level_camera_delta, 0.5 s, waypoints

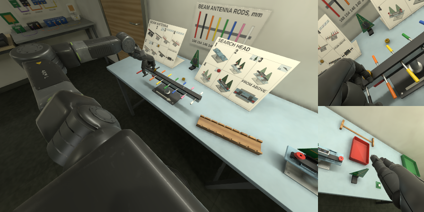R 545 219 -208, -1 99 -10, 93 5 38, 30, tips 56 104 75, 27 143 97, 4 153 102, -18 144 97, -40 123 85. L -72 392 585, 0 100 0, -72 0 -69, 28, tips 15 -15 125, 16 -74 125, 6 -43 74, -10 -40 66, -22 -39 59. Base. Head 45 50. Camera 542, -2 79 62, 100 2 0

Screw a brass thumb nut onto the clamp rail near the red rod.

R500500500500500500499t500500500i500500500m500500500r500500500l500500500 L493500522500500500504t500500500i498491500m500499499r500500499l500499500 B500500500
